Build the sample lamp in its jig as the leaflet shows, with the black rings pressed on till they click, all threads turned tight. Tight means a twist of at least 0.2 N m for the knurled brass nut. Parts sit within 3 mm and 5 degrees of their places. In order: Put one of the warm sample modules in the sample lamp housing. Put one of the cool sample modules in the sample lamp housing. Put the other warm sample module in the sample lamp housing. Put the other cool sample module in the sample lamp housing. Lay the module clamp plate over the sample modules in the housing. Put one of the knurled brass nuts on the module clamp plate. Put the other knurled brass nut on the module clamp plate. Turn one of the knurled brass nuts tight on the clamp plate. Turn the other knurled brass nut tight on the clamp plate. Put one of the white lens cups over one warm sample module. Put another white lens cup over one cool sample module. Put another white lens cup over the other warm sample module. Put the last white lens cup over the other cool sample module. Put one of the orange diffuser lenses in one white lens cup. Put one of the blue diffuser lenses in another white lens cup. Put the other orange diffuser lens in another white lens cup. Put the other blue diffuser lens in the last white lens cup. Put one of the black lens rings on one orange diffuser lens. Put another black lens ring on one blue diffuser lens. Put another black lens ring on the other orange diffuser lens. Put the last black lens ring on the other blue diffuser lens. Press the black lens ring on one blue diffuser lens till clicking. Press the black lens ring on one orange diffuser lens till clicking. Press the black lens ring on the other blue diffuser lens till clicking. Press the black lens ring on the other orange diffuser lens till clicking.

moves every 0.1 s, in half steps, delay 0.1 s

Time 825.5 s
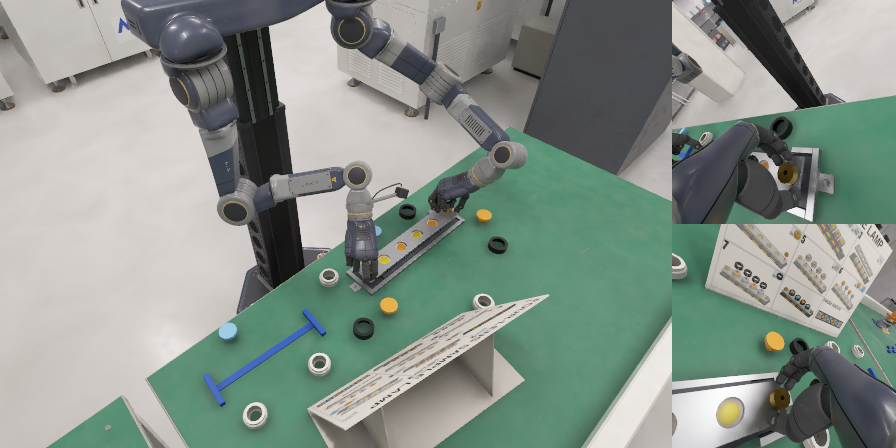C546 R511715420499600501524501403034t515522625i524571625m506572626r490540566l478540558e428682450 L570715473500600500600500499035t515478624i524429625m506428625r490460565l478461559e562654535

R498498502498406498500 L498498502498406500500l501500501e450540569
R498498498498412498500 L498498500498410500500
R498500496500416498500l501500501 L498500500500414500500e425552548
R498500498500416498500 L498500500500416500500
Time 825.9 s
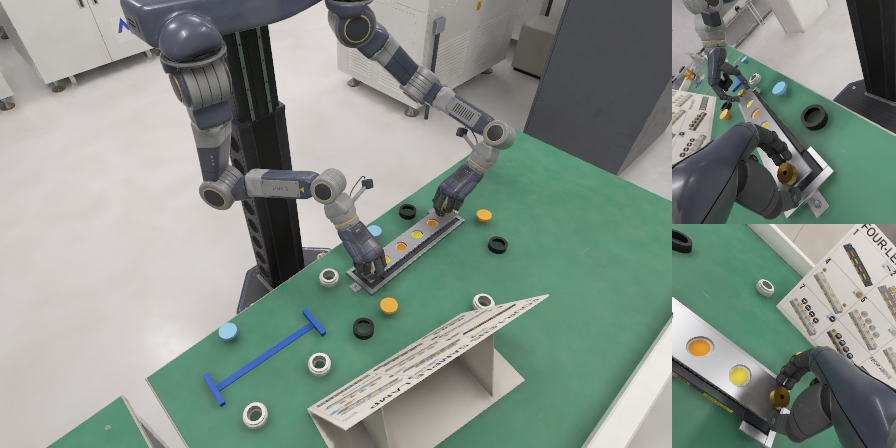C546 R511715420499600500580501441034t515522625i524571625m506572626r490540566l478540559e419682462 L570715473500600500577500564035t515478624i524429625m506428625r490460566l479461560e548664548

R498500498500414498500l501499501 L496498500500416500500
R496498498500410498500 L496498500502410500500
R496498500500408498500 L496500500502408500500
R498498500500422498500 L496498498500422500500e395540481
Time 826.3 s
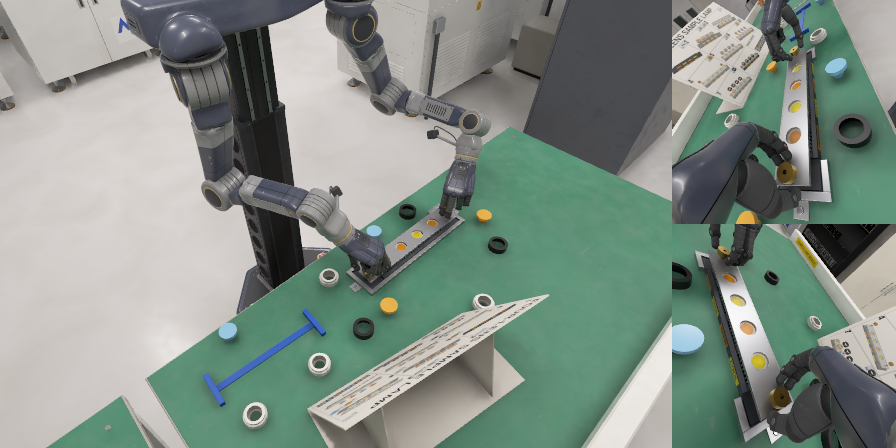C546 R511715420500600500600500504034t515522625i524571625m506572626r490540566l479539560e423683457 L570715473499600500519500598035t515478624i524429625m506428625r490460566l479461560e525676551

R498500500500438500500 L498498498500438498500
R498500500500444502500 L498500500500446498500
R498500500500452500500 L500496498500454498500e399524401
R498500500500464500500 L500494500500464500500
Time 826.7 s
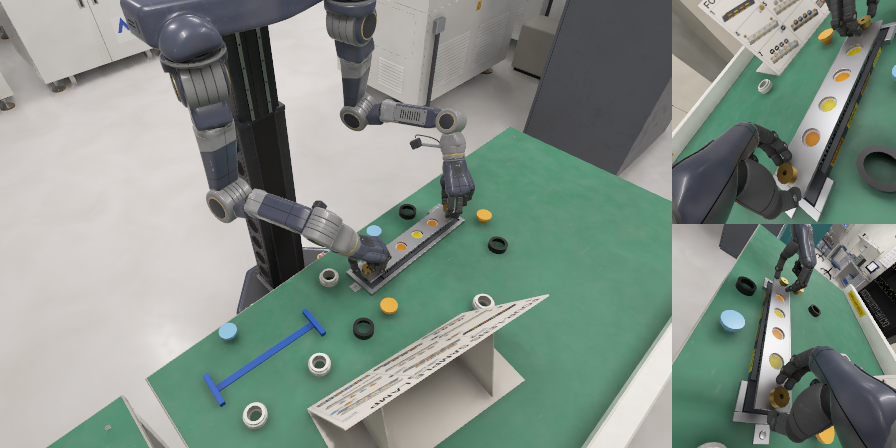C546 R511715420500600500589500546034t515522625i524571625m506572626r490540566l479539560e428682446 L571715473501600499476501597035t515478624i524429625m506428625r490460566l479461560e503682537

R498500500502472500500 L496500502502474502500e425498378
R498500502502476500500 L492504502502478500500e452490431
R498498502500476500500 L494502504502478500500e463490461
R498498502498476500500 L496500504502476500500e469492473
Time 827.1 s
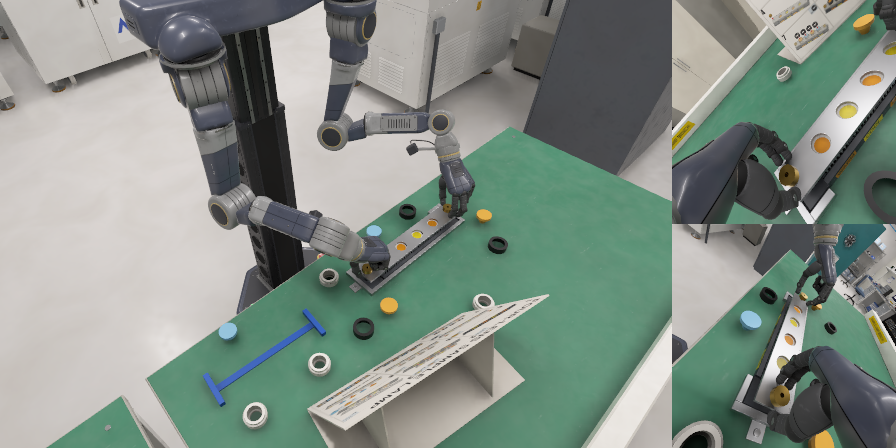C546 R511715419500600500578500563034t515522625i524571625m506572626r490540566l479539560e431680441 L570715473500600499457501590035t515478624i524429625m506428625r490460566l479461560e490680517

R498498502500476500500 L498500502502476500500e476492483
R498500502500476500500 L496500500500476500500e476492489
R500500500500460500500e519484453 L498500500500458500500e464488487
R498500502500430502500 L498500502500430500500e445480480
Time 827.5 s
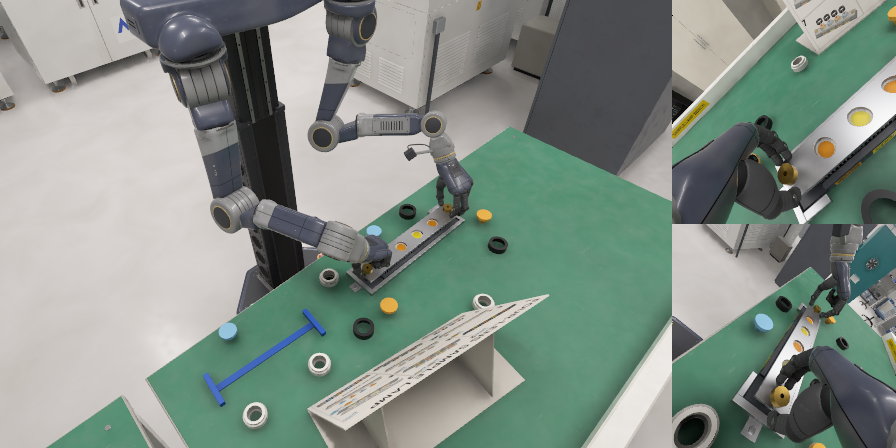C546 R511715420500600500561500580034t515522625i524571625m506572626r490540566l479539560e434678434 L570715473500600500436500577035t515478624i524429625m506428625r490460566l479461560e483678513

R498498500500412500500 L498500502500410500500
R500498500500408500500 L498500500502406500500
R500498500500410500500 L498498500502408500500
R498500500500412500500 L498498500502412498500
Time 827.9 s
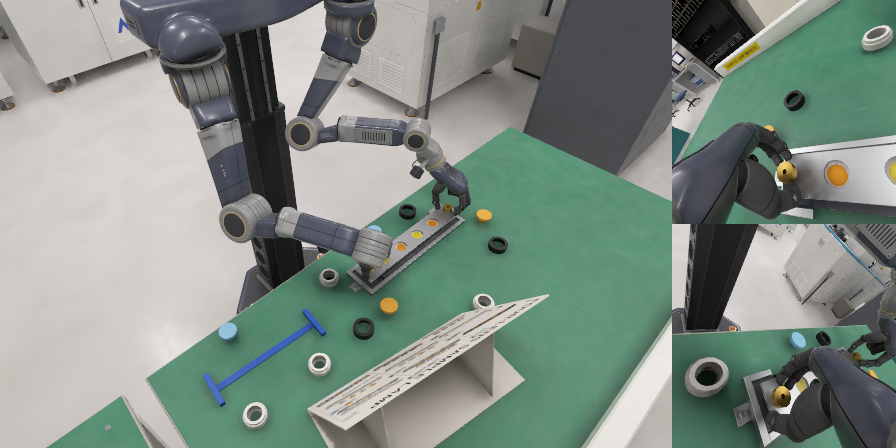C546 R511715419500600500496500600034t515522625i524571625m506572626r490540566l479539560e446669420 L570715473499600500402499518035t515478624i524429625m506428625r490460566l479461560e469666496

R498500502500418500500t500501500m500499500 L500498500500418498500t500499500i500501500
R500498502500434500500t500507499i500498500m500496499r500500499l500500499 L502496500500432498500t500493499i500503499m500503499r500500499l500500499
R500498502500446500500t500502500m500498500r500500501l500501500 L502496500500444500500t500499500i500501500m500501500r501500500l500501500e517484470
R500498504500450500500t500507499i500497500m500496499r500500499l500500499 L502498500500448500500t500492498i500504499m500504499r500500499l500500499e529542525
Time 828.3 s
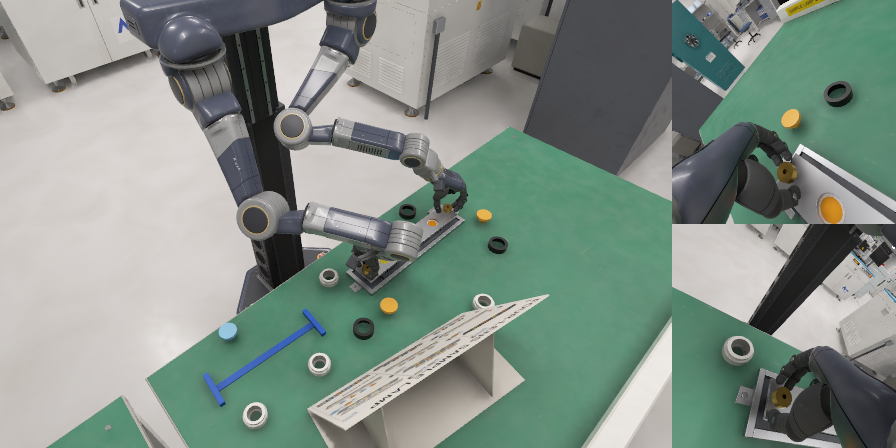C546 R511715419500600500446500584028t515526624i524570625m506569625r490540566l479539559e456662416 L570715472500600499406499466029t515475624i524431625m506430625r490460566l479461559e468654480

R500498504500458500500t500498500i500499500m500501500r500500501l500500501e524476491 L500498504502456500500t500501500i500499500m501500500r500500501l500500501e542578563
R500498502500476500500m500501500 L498500504502476500500t500493499i500503500m500503500r500500499l500500499e531556547
Lt500503501i500499501m500499501
Lm500500501r500500501l501500500
